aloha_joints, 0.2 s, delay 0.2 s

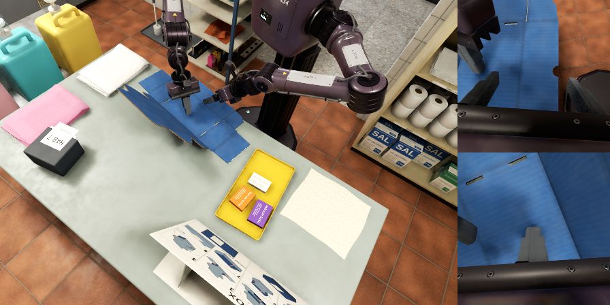R joints 93 24 -104 89 -55 8 78, 526 11 877, 8 38 -92, 98 -20 1, 0. L joints 101 56 -118 128 -30 -3 -112, 408 35 910, 20 -63 -75, -98 -11 -18, 100. Torso joints 691. Base. Camera 916 623 1749, -39 -36 -85, -78 62 9
[1.764, 0.975, -2.065, 2.235, -0.519, -0.060, -1.950, 0.91, 1.623, 0.427, -1.817, 1.547, -0.960, 0.140, 1.355, 0.00, 0.691, 0.000, 0.000, 0.000]

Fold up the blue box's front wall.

[1.676, 0.930, -2.088, 2.136, -0.452, -0.067, -2.022, 0.91, 1.601, 0.415, -1.833, 1.528, -0.947, 0.127, 1.349, 0.00, 0.690, 0.000, 0.000, 0.000]
